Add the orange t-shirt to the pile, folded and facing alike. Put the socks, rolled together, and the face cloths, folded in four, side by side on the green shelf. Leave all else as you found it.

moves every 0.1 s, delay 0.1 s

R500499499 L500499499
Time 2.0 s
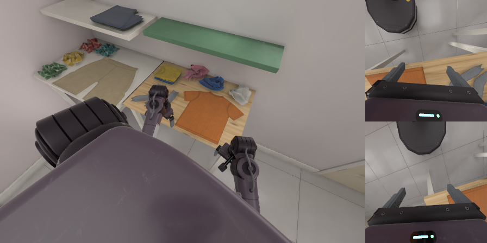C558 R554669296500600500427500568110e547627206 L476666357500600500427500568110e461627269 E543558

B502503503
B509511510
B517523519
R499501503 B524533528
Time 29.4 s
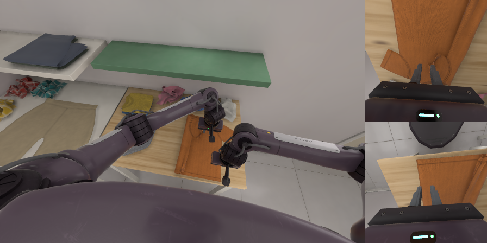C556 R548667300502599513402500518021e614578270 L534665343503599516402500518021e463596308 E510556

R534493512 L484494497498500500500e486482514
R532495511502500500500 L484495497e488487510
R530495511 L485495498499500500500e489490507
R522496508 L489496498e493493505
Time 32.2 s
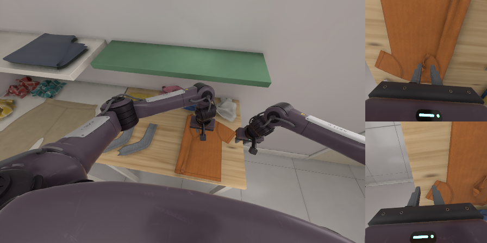C556 R578668331499599514402496518029e621572263 L525662342503599514402500518021e453587315 E510556

R505514536498500502500
R504515533498500502500
R503514527
R502512521500500501500e478504521
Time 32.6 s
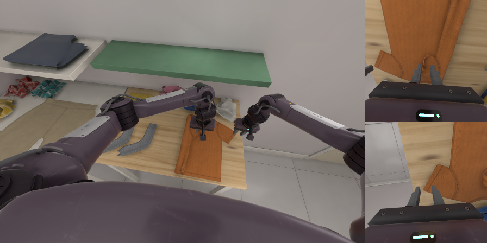C556 R581674346495599510402493518029e611575275 L525662342503599514402500518021e453587314 E510556

R500506511
R499500503500500500500
R499499498
hold
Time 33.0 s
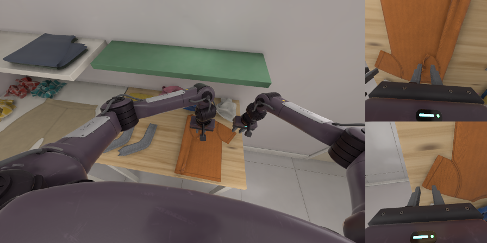C556 R582678351494599510402492518029e606577280 L525662341502599514402500518021e453587314 E510556

hold
hold
L500499499
L504500497500501499500
L512502493501504497500e503508496
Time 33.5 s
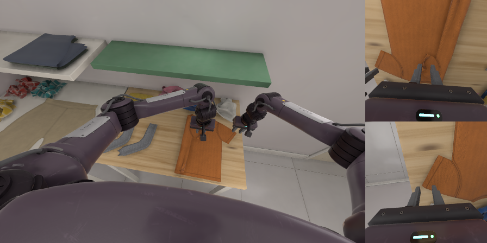C556 R582678351494599510402493518029e606577280 L526662341503599514402500518021e453587314 E510556

L521505489503507494500e503515492
L529505485505508492500e503519488
L535503482506509491500e504522485
L538501480507509490500e504527481
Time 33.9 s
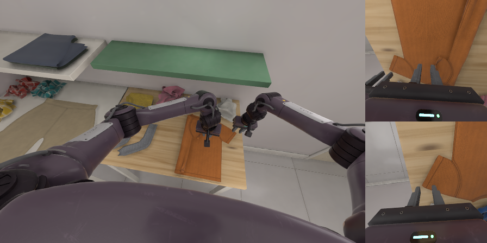C556 R582677351494599510402493518029e606577279 L537664336514597518405508529021e454592311 E510556

L538497480508507490500e503530476
L534493480509505490500e502531472
L527491481508503492500e501531468
L518489483507499495500e502531464
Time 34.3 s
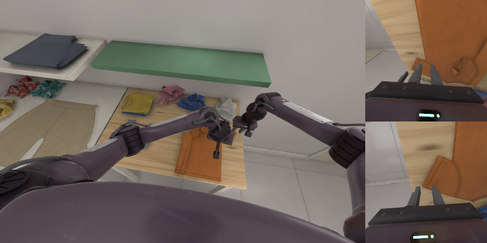C556 R582677351494599510402492518029e606576280 L553663328529592527410517540021e455605301 E510556

L507489485505496499500e502528461
L495493486502494502500e502525459
L484497486499493505500e501522459
L474500484495493508500e501519459
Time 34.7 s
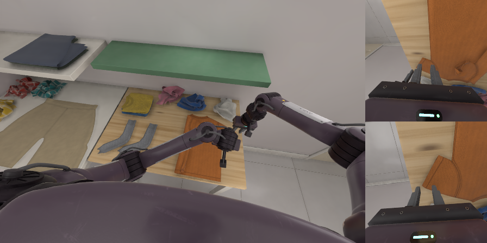C556 R581678351494599510402492518029e606577280 L554659322527590533407515534021e456618283 E510556

L468503481491493509500e501514460
L466507478489494510500e501510462
L466508475487495510500e501508466
L468507474487496508500e502505469
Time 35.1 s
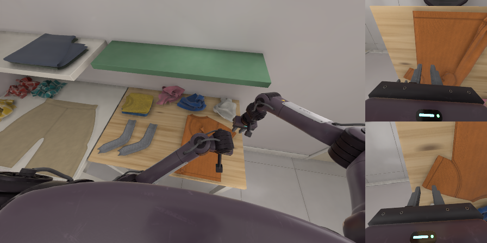C556 R582677351494599510402493518029e606577280 L541661313511597521403506523021e456625265 E510556

L471506476487497507500e502503474
L477504479489498505500e502502481
L484503484492499503500e502501487
L490501490495499502500e502500493
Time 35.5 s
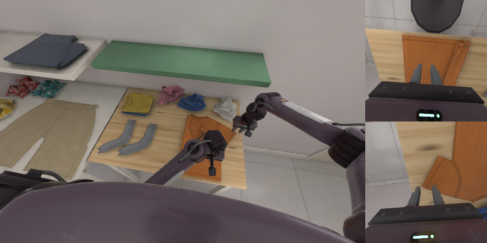C556 R582677351494599510402493518029e606577280 L530664303502600503402501519021e456627252 E510556

hold
L499500499
hold
hold
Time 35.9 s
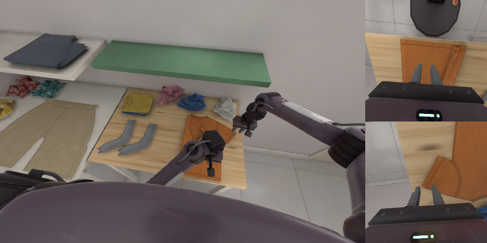C556 R582677351494599510402493518029e606577280 L528664302500600500402500518021e456627250 E510556

hold
R497499500 B500499500
R494499501 B500496500
R492499501 B499492500
R490499501 B499489500
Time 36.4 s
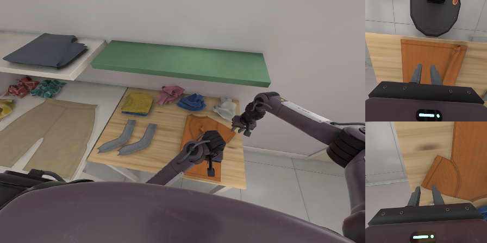C556 R581677352494599510402493518029e606577281 L529664302500600500402500518021e456627250 E510556

R488499502 B499487500
R487499503 B498487500
R487500503 B498487500
R487499502 B499488500
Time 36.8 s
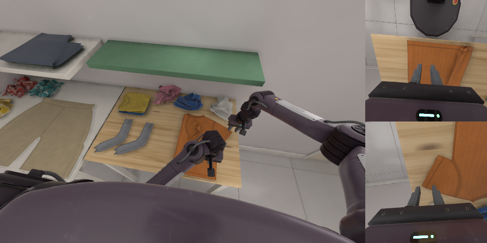C556 R575678353494599510402492518029e602577283 L528664302500600500402500518021e455627250 E510556

R488498502 B499489500
R491499502 B499492500
R494499500 B499495500
L498499499
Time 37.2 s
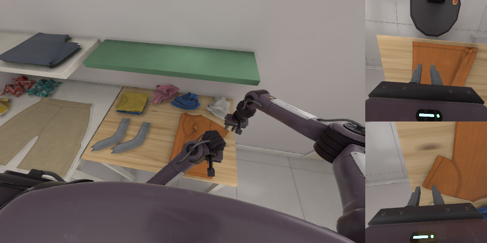C556 R571678354494599510402492518029e600578285 L528664302500600500402500518021e455627250 E510556

hold
hold
hold
hold
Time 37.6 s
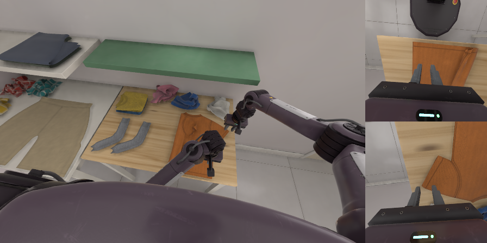C556 R571677354494599510402493518029e600578285 L528664302500600500402500518021e456627250 E510556

L500500498500500500504
R499499499 L502505494500500501500
L505510489
L508513486501500502500
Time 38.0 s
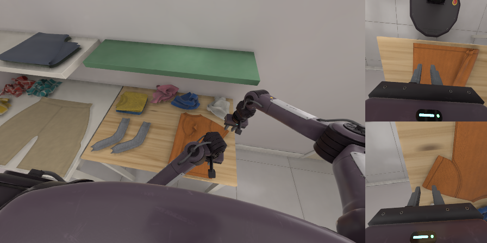C556 R571677354494599510402492518029e600578285 L529666300499600500402499518021e456627250 E510556

L509516483501500503500
L510517482501500503500
L511517483
L509515485500500502500
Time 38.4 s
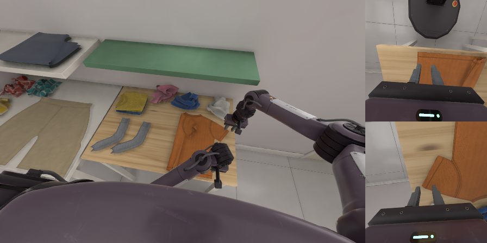C556 R571677354494599510402493518029e600578285 L534673293495600501402495518025e455627253 E510556

L507511487
L504506493
hold
L499499499
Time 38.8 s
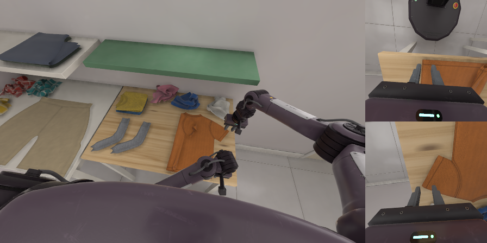C556 R571677354494599510402492518029e600578285 L536678289493600501402493518025e456627254 E510556

hold
L499500499500500500503
R499502499 L498503499
R498506500 L498506500
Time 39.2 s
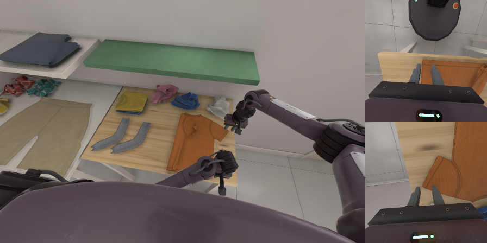C556 R571678354494599510402493518029e600578285 L537678289493600501402493518025e457627254 E510556

R498508500499500500500 L498508500
R498509500 L498509500500501500500
R498509500499499500500 L498509500
R498507500 L498507500
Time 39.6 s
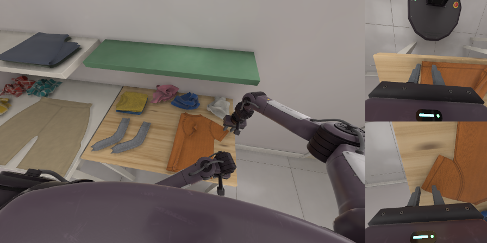C556 R570682355494599508402493518029e598580286 L536682289493600501402493518028e456627254 E510556

R499503500 L499504499
hold
hold
hold
hold
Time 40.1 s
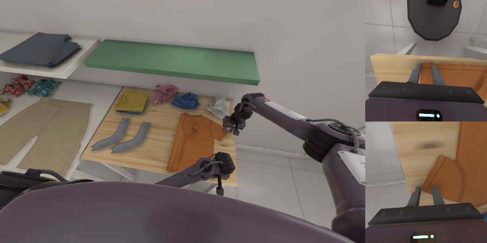C556 R570683355494599508402493518029e596581286 L536683289493600501402493519028e456627254 E510556

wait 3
L499500499
R499500499 L498501499
L498503499
R498500499 L499503500
R498500499 L499503500
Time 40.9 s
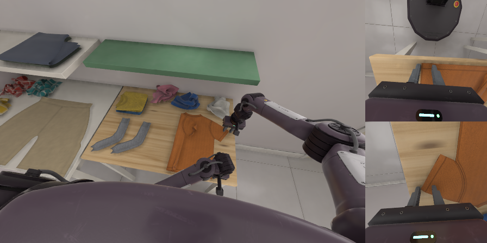C556 R570684355494599508402493518029e596581286 L536684289493600501402493519028e456627254 E510556

R499501499
hold
L499502500
R500501499
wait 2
R499501499500500499495 L499502500500500500496
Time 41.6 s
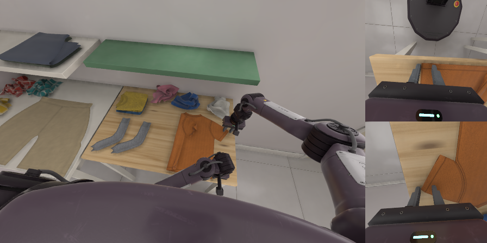C556 R570684356494599508402493518029e595581287 L536684290493600501402493519028e456627255 E510556

hold
R500501499500500500500
L499501500
R499501500
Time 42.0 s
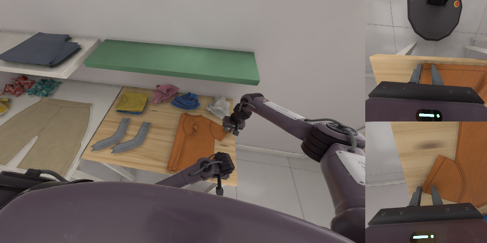C556 R570684356495600508402493518024e595581287 L536684290493600501402493519024e456627255 E510556

R499502500
R499501500500500500495 L499502500501499500495
hold
L499502499500500500500
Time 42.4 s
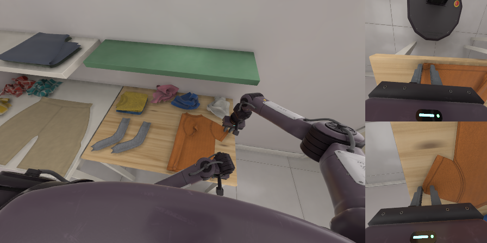C556 R570684356495600508402493518019e595581288 L536684290493600502402493518020e456627255 E510556

hold
R498501499501500500495 L499502499500500500494
hold
hold
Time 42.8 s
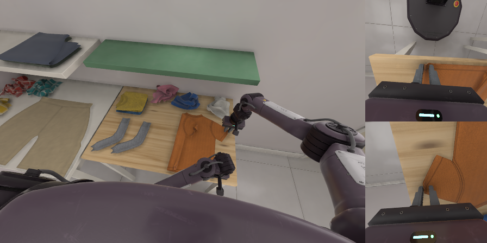C556 R570684356495600508402493518014e595581287 L536684290493600502402492518014e456627255 E510556

hold
R500502499500500500495 L499501499500500499495
hold
L499502500
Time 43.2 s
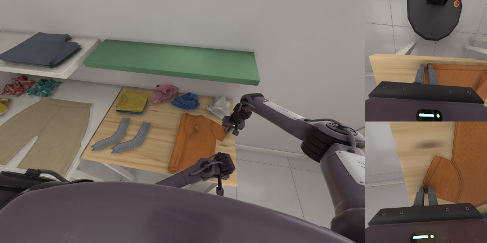C556 R570684356494599508402493518010e595581287 L536684290493600502402493518009e456627255 E510556

hold
R500502498500500500497 L499502499500500500497
hold
L499502499500500500503
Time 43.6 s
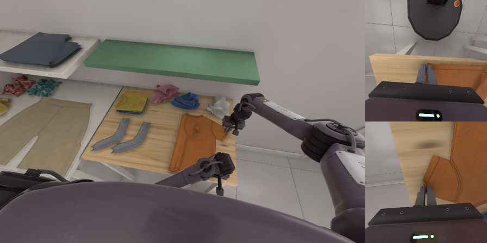C556 R570684356494599508402492518005e595581287 L536684290493600502402493518004e456627255 E510556

hold
R501501498 L499502499500500500495
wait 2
R500502498
hold
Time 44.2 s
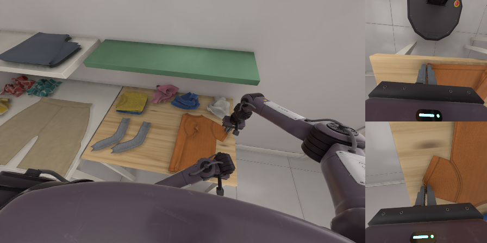C556 R570684356494599508402492518005e595581287 L536684290493600502402493518003e456627255 E510556

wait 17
L498503499
hold
L498502499
hold
hold
hold
hold
hold
L498503499
hold
hold
L498502499
hold
hold
hold
hold
L498503499
hold
hold
L498502499
hold
hold
hold
L498503499
hold
hold
L498502499
hold
hold
hold
L498503499
hold
hold
L498502499
hold
hold
R500502499e496505500
Re495512497
Re495517494
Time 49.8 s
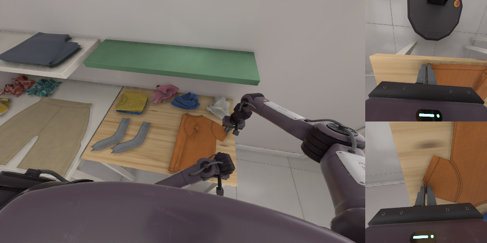C556 R570684356494599508402492518005e595582287 L536684290493600502402493518003e456627255 E510556

Re495518493
Re494517493
Re493517493
Re492517493
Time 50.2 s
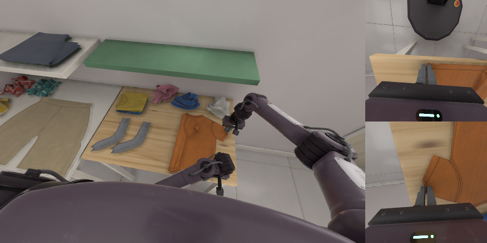C556 R570684356494599508402492518005e594589284 L536684290493600502402493518003e456627255 E510556

Re492516493
Re491516493
Re491516493
Re490515493
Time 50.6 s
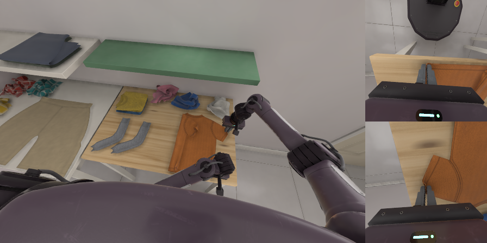C556 R570684356494599508402492518005e591596280 L536684290493600502402493518003e456627255 E510556

Re489515493
Re488514493
Re488514493
Re487514492
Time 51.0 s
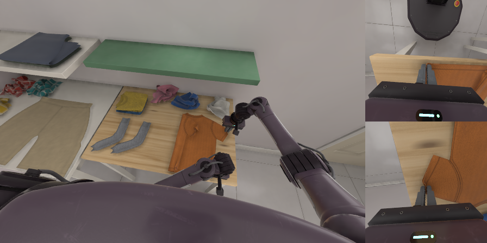C556 R570684356494599508402492518005e587602277 L536684290493600502402493518003e456627255 E510556

Re486514492
Re486513492
Re486513492
Re485513491
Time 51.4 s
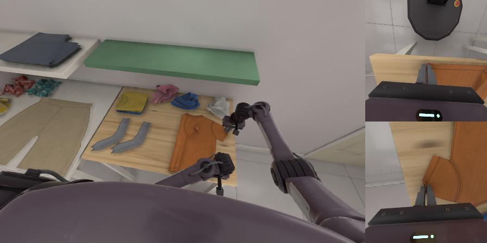C556 R570684356493599508402492517005e582608273 L536684290493600502402493518003e456627255 E510556

Re485512491
Re485511491
Re485510491
Re486509491
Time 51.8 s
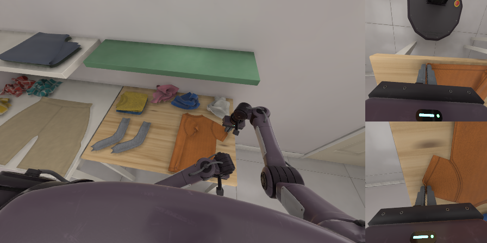C556 R570684356493599508402492518005e575613269 L536684290493600502402493518003e456627255 E510556

Re487508492
R500499498501500498500 L498501500
R500494498 L498499500499500499500
R498489498502500497500 L498497499
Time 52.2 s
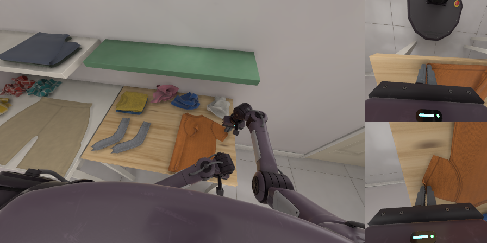C556 R570684356494599509402493518004e570617266 L536684290493600502402493518003e456627255 E510556

R496484499503501497500 L498495499500500498500
R494482500503501497500 L497493500500500498500
R493482500503500497500 L496493500500500498500
R490481501503500496500 L496493500499500497500
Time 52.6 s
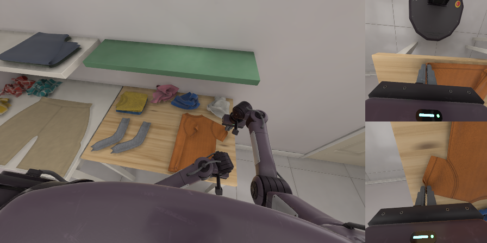C556 R569678356498599512402496518004e568619263 L535682290496600501402496518003e455627253 E510556

R489481501503500496500 L496493500499500497500
R485480502503500496500 L495492500500500496500
R479479503504500495500 L494492500501500494500
R470478504505500494500 L491491501502499492500
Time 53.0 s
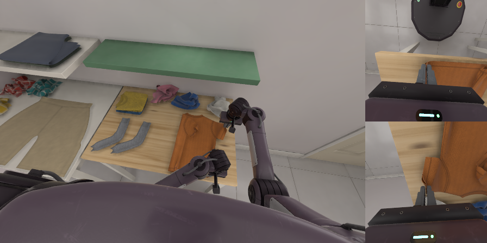C556 R564670356504599517402501518004e566620261 L534679290500600500402500518003e453627250 E510556

R461478506505500494500 L487492502503499492500
R456481507504499495500 L486493502503500491500
R455486508504499495500 L486495502503500491500
R457495507504500494500 L486497502503499491500
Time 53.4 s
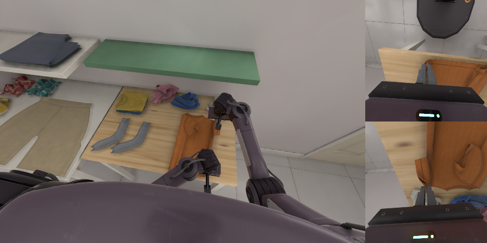C556 R549661360512596524402508518004e564619263 L529675291513599503402512518003e445628244 E510556

R459503506503500495500 L486500502502499491500
R460510506502499495495 L487502501502499492500
R462513505502499495500 L487503501503499492500
R468515504502500496500 L489503502503499492500
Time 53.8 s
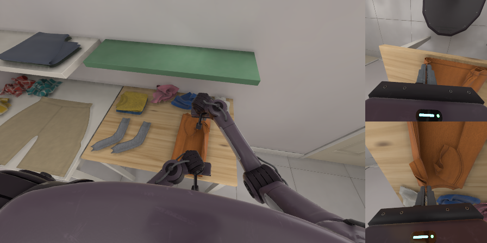C556 R530661363521594528403516518004e563615271 L524675292526596507405524517003e438626234 E510556

R473516503501499496500 L491503501502499492500
R479516502501499496500 L494503500501499493500
R484515502 L495504499500499495500
R487514501501500498500 L496505500500500497500
